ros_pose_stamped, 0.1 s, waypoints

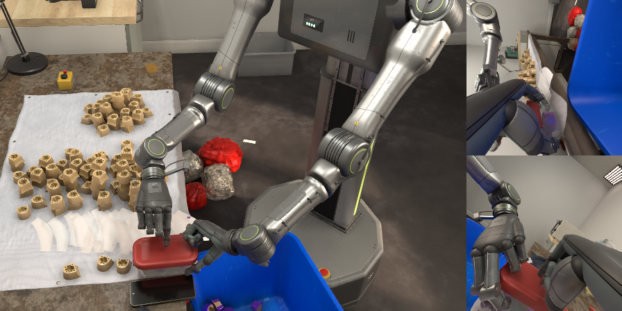R 792 -51 838, 36 39 -85, 57 63 53, 0, tips 25 52 96, 21 57 148, 7 52 89, -12 48 79, -26 46 71. L 756 -10 771, 58 -48 -65, 61 79 -4, 72, tips 18 -10 148, 28 -98 149, 8 -101 149, -12 -49 68, -26 -49 61. Camera 1425 634 1915, -61 -46 -65, -62 78 3
right_pose: {position: {x: 0.7915, y: -0.0510, z: 0.8375}, orientation: {x: 0.344, y: 0.898, z: 0.257, w: 0.099}}
right_gripper: {position: 0.0000}
right_thumb: {thumb_x: 0.0249, thumb_y: 0.0523, thumb_z: 0.0957}
right_index: {index_x: 0.0208, index_y: 0.0574, index_z: 0.1482}
right_middle: {middle_x: 0.0074, middle_y: 0.0519, middle_z: 0.0887}
right_ring: {ring_x: -0.0119, ring_y: 0.0475, ring_z: 0.0785}
right_little: {little_x: -0.0263, little_y: 0.0459, little_z: 0.0713}
left_pose: {position: {x: 0.7556, y: -0.0102, z: 0.7706}, orientation: {x: 0.287, y: 0.863, z: -0.150, w: 0.388}}
left_gripper: {position: 0.0715}
left_thumb: {thumb_x: 0.0183, thumb_y: -0.0103, thumb_z: 0.1482}
left_index: {index_x: 0.0284, index_y: -0.0980, index_z: 0.1493}
left_middle: {middle_x: 0.0079, middle_y: -0.1011, middle_z: 0.1492}
left_ring: {ring_x: -0.0118, ring_y: -0.0494, ring_z: 0.0676}
left_little: {little_x: -0.0258, little_y: -0.0493, little_z: 0.0613}

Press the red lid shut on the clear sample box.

right_pose: {position: {x: 0.7914, y: -0.0505, z: 0.8379}, orientation: {x: 0.344, y: 0.900, z: 0.250, w: 0.096}}
right_gripper: {position: 0.0005}
right_thumb: {thumb_x: 0.0250, thumb_y: 0.0530, thumb_z: 0.0955}
right_index: {index_x: 0.0204, index_y: 0.0574, index_z: 0.1485}
right_middle: {middle_x: 0.0074, middle_y: 0.0516, middle_z: 0.0889}
right_ring: {ring_x: -0.0119, ring_y: 0.0472, ring_z: 0.0789}
right_little: {little_x: -0.0259, little_y: 0.0460, little_z: 0.0714}
left_pose: {position: {x: 0.7553, y: -0.0092, z: 0.7713}, orientation: {x: 0.287, y: 0.863, z: -0.150, w: 0.388}}
left_gripper: {position: 0.0570}
left_thumb: {thumb_x: 0.0190, thumb_y: -0.0225, thumb_z: 0.1471}
left_index: {index_x: 0.0276, index_y: -0.0927, index_z: 0.1491}
left_middle: {middle_x: 0.0076, middle_y: -0.0935, middle_z: 0.1482}
left_ring: {ring_x: -0.0118, ring_y: -0.0505, ring_z: 0.0674}
left_little: {little_x: -0.0251, little_y: -0.0488, little_z: 0.0615}
